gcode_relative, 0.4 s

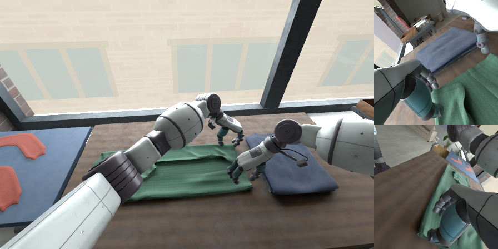R 570 -274 854, 1 0 -100, 0 100 0, 45, tips 22 25 153, 30 91 155, 6 91 155. L 767 -262 855, 0 0 -100, 0 100 0, 42, tips 21 -28 153, 30 -90 154, 6 -90 154. Base. Head -5 40. Camera 189 -7 1474, 76 -7 -64, -9 -100 0

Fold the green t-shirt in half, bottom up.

T1 G91 G1 X0.2 Y1.5 Z-12.5 A0.0 B0.0 C0.0 S45.4
T2 G91 G1 X0.2 Y-0.7 Z-12.9 A0.0 B0.0 C0.0 S45.1
